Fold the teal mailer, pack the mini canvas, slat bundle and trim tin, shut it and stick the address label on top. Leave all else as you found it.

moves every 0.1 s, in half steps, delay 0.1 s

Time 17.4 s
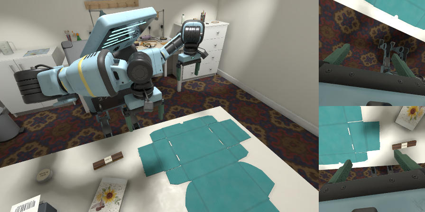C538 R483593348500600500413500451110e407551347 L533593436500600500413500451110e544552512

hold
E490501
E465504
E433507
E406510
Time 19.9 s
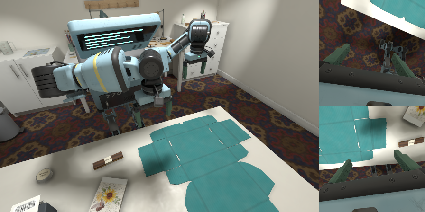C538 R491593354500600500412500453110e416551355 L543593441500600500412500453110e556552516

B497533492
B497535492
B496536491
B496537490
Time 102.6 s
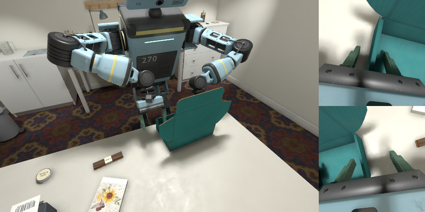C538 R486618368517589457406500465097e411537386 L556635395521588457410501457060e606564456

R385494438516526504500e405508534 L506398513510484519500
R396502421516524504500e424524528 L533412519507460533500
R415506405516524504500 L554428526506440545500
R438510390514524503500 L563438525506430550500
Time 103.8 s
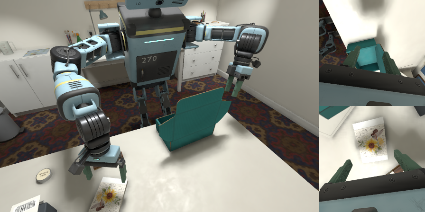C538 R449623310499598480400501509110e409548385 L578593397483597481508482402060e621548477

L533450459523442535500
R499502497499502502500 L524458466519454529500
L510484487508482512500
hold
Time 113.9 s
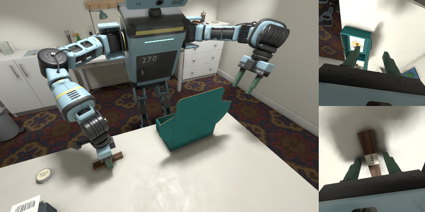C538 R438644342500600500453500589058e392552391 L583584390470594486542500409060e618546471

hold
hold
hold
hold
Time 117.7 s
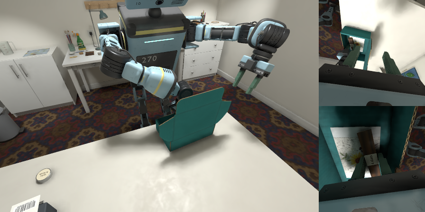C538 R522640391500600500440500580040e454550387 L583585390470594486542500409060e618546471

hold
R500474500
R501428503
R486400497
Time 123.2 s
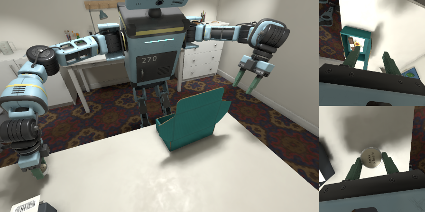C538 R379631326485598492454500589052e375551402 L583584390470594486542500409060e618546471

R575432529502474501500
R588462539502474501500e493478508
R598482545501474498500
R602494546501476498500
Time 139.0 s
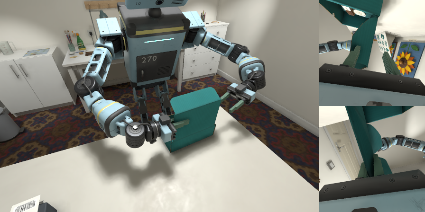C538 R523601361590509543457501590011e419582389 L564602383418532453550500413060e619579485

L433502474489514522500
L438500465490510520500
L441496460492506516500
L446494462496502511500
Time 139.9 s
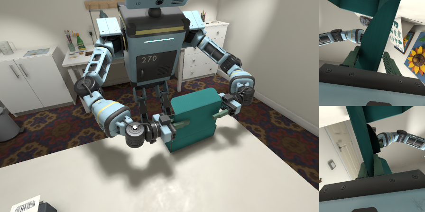C538 R523601360590509542458500591011e419582389 L545602374410510459542500409060e606591472

R499510502499500502540 L501500498500500500460
R499510502499500502540 L501500498500500500460
R499510502501500503540 L501500498500500500460
R499510502500500504540 L503500499500500500462
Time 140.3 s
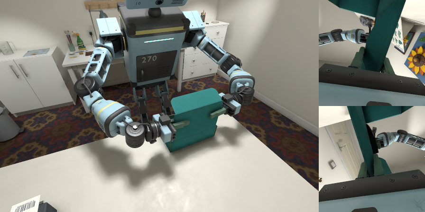C538 R523601360591509541458500591011e419582389 L545602374409510459541500409031e606591472

R498510499499500504540
R498506499499500502540
R500500500500500500529
hold
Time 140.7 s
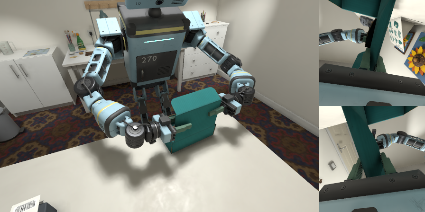C538 R523602360590511542458500591052e418582389 L545602373409510459541500409011e606591472

hold
hold
R494500498 L500502500
R465498486497500507500 L500504500
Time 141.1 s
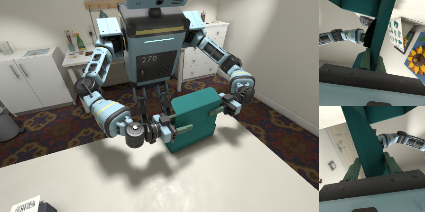C538 R523602360590511542458500591060e418582389 L545602373409510459541500409010e606591472

R433496469494502515500 L500508500
R415494458493502519500
R419500455490500520500
R445524438486502531500
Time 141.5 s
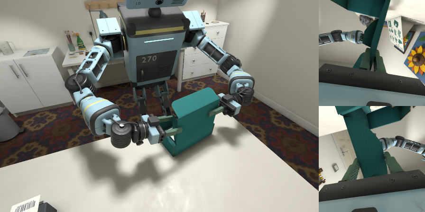C538 R510601356588522542457500590065e411577389 L545602373410509458542500409011e606592472

R474554419480504546500
R516568427478502550500
R534570436478502545500
R541574460482502534500
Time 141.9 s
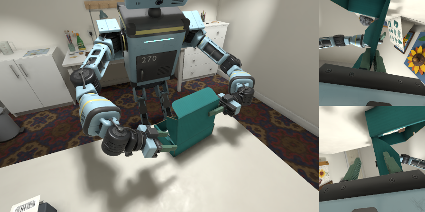C538 R507613341577553535459500591060e421570385 L545602373410510458542500409010e606592472

R545580494490500520500
R549582517
R548578525
R551582535 L498508499
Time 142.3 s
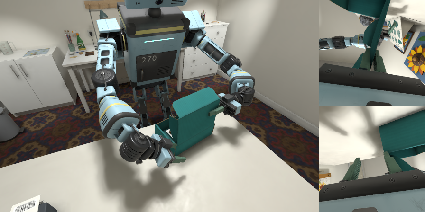C538 R515625339571563532459500591060e440572386 L546602374410510458542500409010e606591472

R504504495500500500500 L502504494500500500500
hold
R508504486
hold
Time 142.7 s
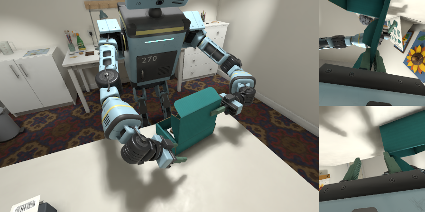C538 R516625339571562535458497591060e443573387 L547602373410509458542500409010e607592473

hold
R504504495498502499500
L497504497503502499500
R501494492 L489504502503518499500
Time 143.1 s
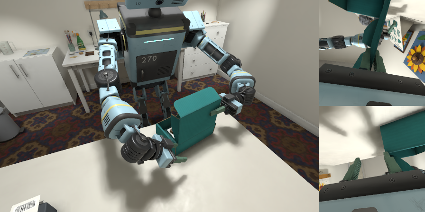C538 R515625339571562534459498591060e443572387 L547602374410509458542500409010e607592473

R500484485e525488503 L478504506501538498500
R494484487502504490500 L477504508502536501500
R485496500507506477500
R479504511509508471500
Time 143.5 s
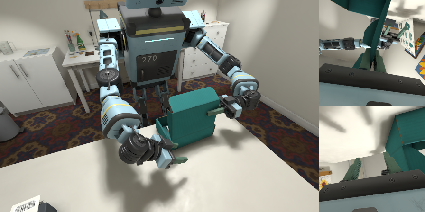C538 R514623337575558533460499592060e444571387 L544602374403509476524500403010e602589465

R483498511509508471500
R487498506507506481500
R495502502503502493500
hold
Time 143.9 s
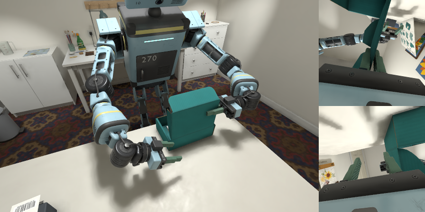C538 R511623339585543532464501593060e432578388 L544602375403509476524500403010e601589464

hold
R500500500
hold
L500502500501500498540
L500502500501500498540
L500502500500500500540
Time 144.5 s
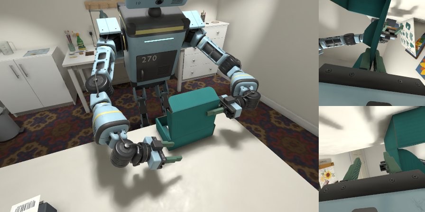C538 R511623339585543532464501593060e432578388 L544602375403509476524500403011e601589464

L500500500500500500540
L500500500500500500540
L500500500500500500540
L500500500500500500540
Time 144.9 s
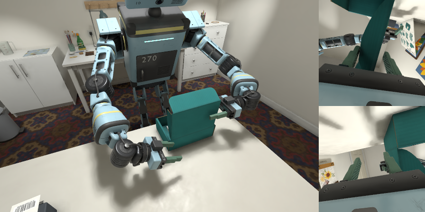C538 R511623339585543532464501593060e432578388 L544602375403510476524500403069e601589464

L500500500500500500527
hold
hold
R506508502499500502500 L511500504501498496500
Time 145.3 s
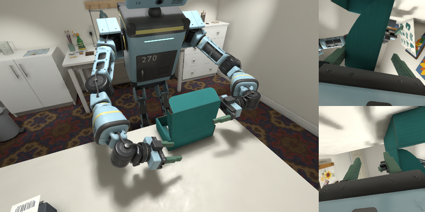C538 R511623339585543532464501593060e432578388 L544602375403510476524500403110e601589464

R520526510498498506500 L542500519504492491500
R532542517496496511500 L569500531506488485500
R538546519495498513500 L578502537507486483500
R534542518496498511500 L572492535508486480500
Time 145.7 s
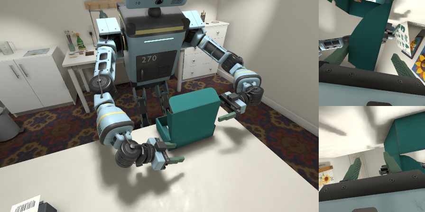C538 R515628341582547533463501593060e437579388 L552602378406517471529500404110e608587471

R528534517497498507500 L557472529511488472500
R525524518498500506500 L541444520513492462500
R522520521 L520420510518496453500
R515514517500500500500 L499408502522500449500
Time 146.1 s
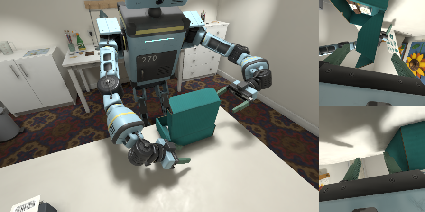C538 R522635345579553532462500592060e442581390 L565596385415539465538500407110e618576481

R506506507 L483414495523502447500
L466434487523500447500e474398434
L446458479523500447500
L429478472522500449500
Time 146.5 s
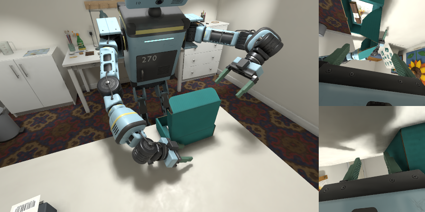C538 R524637347579553532462500592060e442582390 L563579384438574474538500408110e617553470

L421488467522500449500
L419494464523502451500
L424500464525502463500
L430506464527502474500
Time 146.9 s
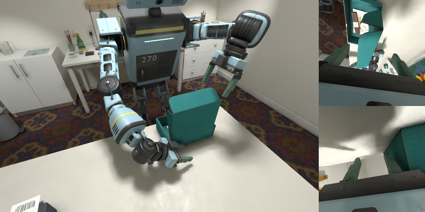C538 R524637347579553532462500592060e442582390 L547575377472595490538501408110e598537449

L440510468524504482500
L445510470522504487500
L467506481514502492500
hold
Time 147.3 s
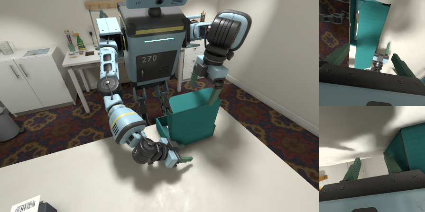C538 R524637347579553532462500592060e442582390 L534576369487599509537513408110e570534434

R502500501
hold
L498500499498500499460
L498500499500500500460
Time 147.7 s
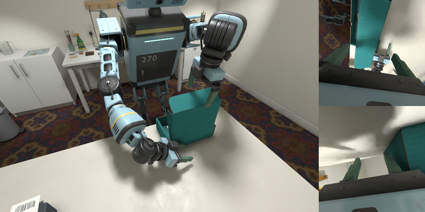C538 R524637347579553532462500592060e442582390 L533576369489599511537515408110e566534433

L500500500500500500460
hold
hold
hold
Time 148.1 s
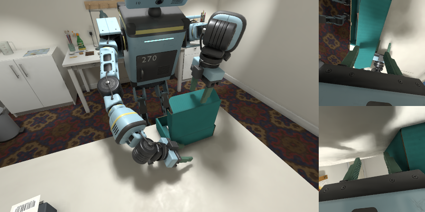C538 R524637347579553532462500592060e442582390 L532577369489599511537514408061e566534433

L500504500
R497500503500502500500 L500524500
R493500506 L499548502499502502500
L493552519
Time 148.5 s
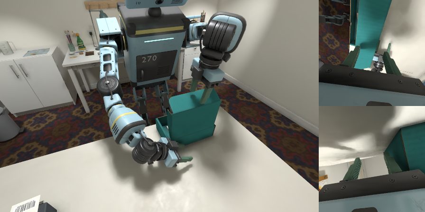C538 R524637347579553532462501593060e440582390 L532579369489599511537514408061e567535433

R499500502 L484542541
L480534552
L478534556
L480538552e535508514
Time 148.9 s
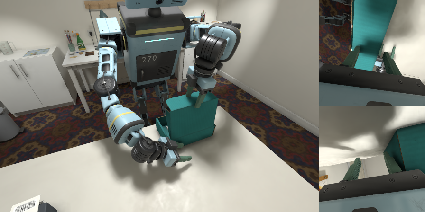C538 R523637348579553531463500593060e438582390 L529588376488599510536514408061e576539435

L479542548
L481546544498500499500
L482548540494500498500
L488546532489500496500
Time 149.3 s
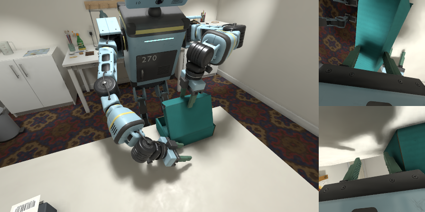C538 R523637348579553531463500593060e438582390 L525597387489599509536513408061e583542438

L491546522483498493500
L496548509480498492500
L501550496481500493497
L508544484494500498496
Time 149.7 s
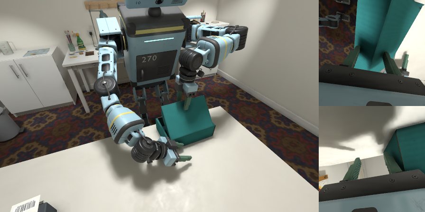C538 R523637348579553531463501593060e438582390 L523607393494600497537500407061e587544440

L511538477506500502500
L510524480506500502503
L504510489
hold
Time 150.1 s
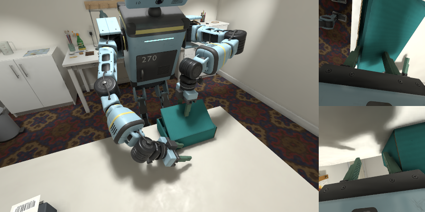C538 R523637347579553531463500593059e439582390 L524614390493600497537500407061e586548440

hold
hold
hold
L503516497478500491500
L503530499457502483500
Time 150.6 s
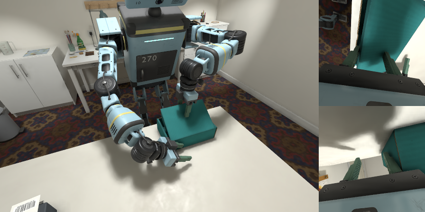C538 R523637347579553531463501593059e439582390 L524615390494600496537498407062e586549440

L500532506453500482500
R496500500 L496526511465498486500
R462492481502502501500 L493526517498500499500
R424482459500504500500 L493526519532502511500
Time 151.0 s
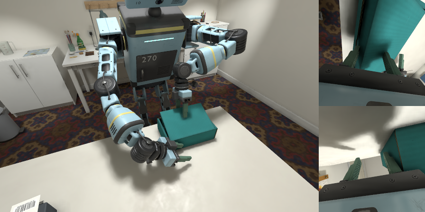C538 R522637347579553532463500593059e438582390 L523622393504595470534470411062e588548441

R402476449497506501500 L494528515547502516500
R401474457494506504500 L495520507545502517500
R408472473488506508500 L499488502524502509500e493500495
R414474488483506511500 L499456502502502501500e502470501
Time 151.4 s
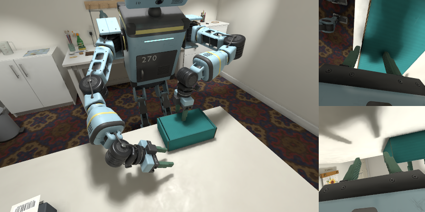C538 R501631337579556526467503594060e425579388 L522626396493600500535503406061e587554440

R411472497479508511500 L497446501493500497500
R396466498473510515500e373446523 L500466500
R382466499469510518500e373440534
R376460499467510519500
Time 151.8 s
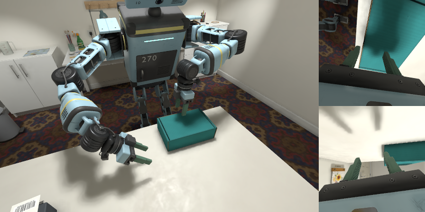C538 R480625336573567509473517595060e399570390 L522618396494600498534500406061e587548440

R375460501465508518500
R376462499465510518500
R376466494467510519500
R377474484469510518500
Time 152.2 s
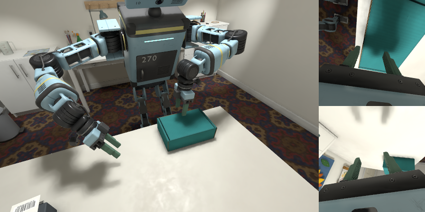C538 R452616336563576484476539589060e375559403 L522618396494600498534500406061e587548440

R377484474470510516500
R377494463470508516500
R383504454472508517500
R386512447473510515500
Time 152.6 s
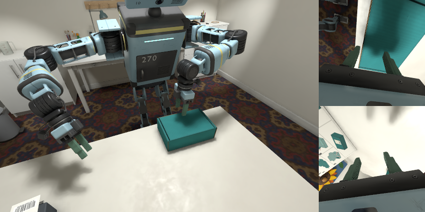C538 R424613329551577462476555580060e362555416 L522618396494600498534500406061e587548440

R389514444473508513500
R390516442475508514500
R390518442474508516500e501500498
R390518442474510516500
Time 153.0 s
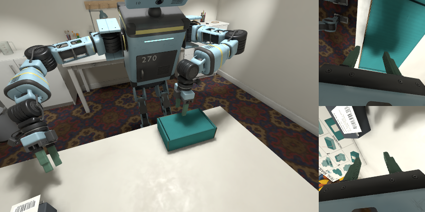C538 R400616317540573444474567569060e359556419 L522618396494600498534500406061e587548440

R398514447476510512500
R439510470486504508500
hold
hold
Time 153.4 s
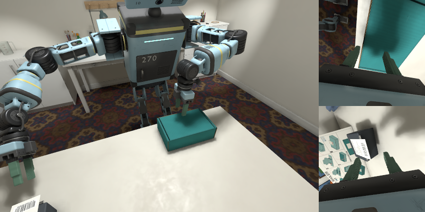C538 R383619308532567433471574561060e360557418 L522618396494600498534500406061e587548440

R502500501
R502504494500502500475 L506500496499500502460
R511518477 L528496483496500509460
R522528461500500500500 L550492470494502515460
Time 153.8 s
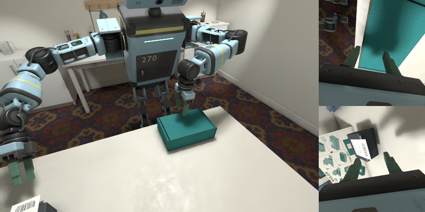C538 R383619307531567433472574561053e361558417 L523617395492600497534500406052e588548440

R526524456 L561492464493502517460
R520514459 L561492464493502517470
R516510463 L559492465493502517500
R514508469 L559492465493502517500
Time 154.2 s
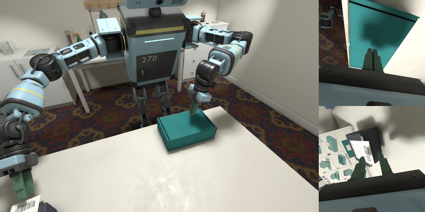C538 R388624298532567433472574561035e369562409 L536616387480598493533500406000e597551447

R509504482 L559494465493502517500
L553492469494500515500
L533496483496500509500
R498500499
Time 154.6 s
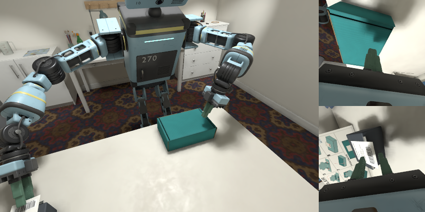C538 R390625295532567433472574561035e373564405 L548614381468594489532500405000e603555452

hold
hold
hold
hold
L498498499
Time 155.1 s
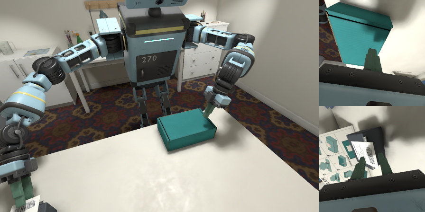C538 R390625295532567433472574561035e373565405 L548614381467594489532500405000e604556453

R498498499
hold
hold
R500500500500500500465
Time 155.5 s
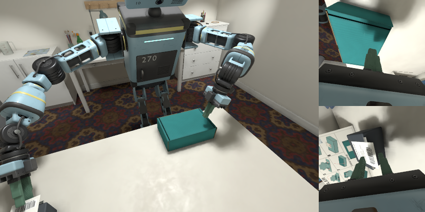C538 R389624295532567433472574561035e373564405 L548614380467594489532500405000e604555453

hold
hold
hold
hold
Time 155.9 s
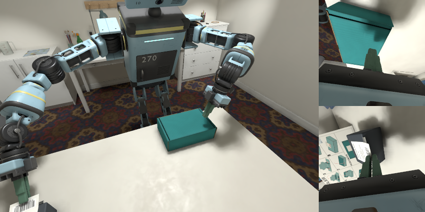C538 R389623296532567433472575560003e373564405 L547614381467594489532499405000e604555453

hold
L499502497
R503494499
R500468504
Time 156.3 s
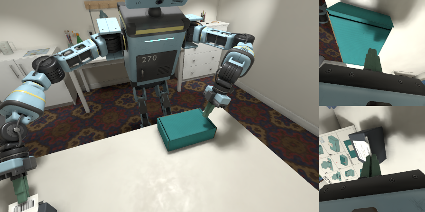C538 R389623295532566432472575560002e372564406 L547614381467594489532500405000e604555453

R493442519504498501500
R485414533
R482404540
R482408540
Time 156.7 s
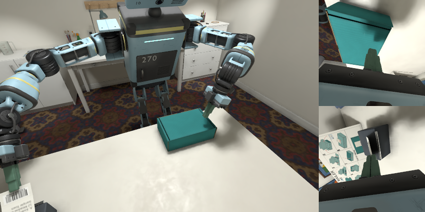C538 R387608300532567433471574560000e366557411 L548614381467594489532500405000e604555453

R487434527
R496470511
hold
hold
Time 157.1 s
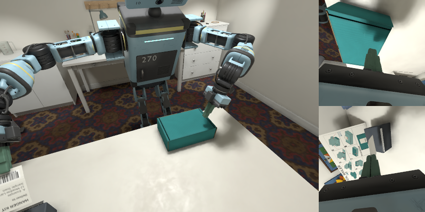C538 R385596305532567433471574561000e360553418 L548614381467594489532500405000e604555453

hold
hold
R545500528
R589500558500502500500
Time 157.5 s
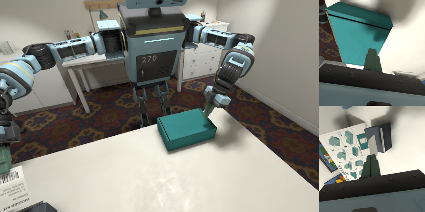C538 R386597305532567433471574561000e360553418 L547614380467594489532500405000e604555453

R606496569500504500500
R608496570502504501500
R606500569503504499500
R604500569
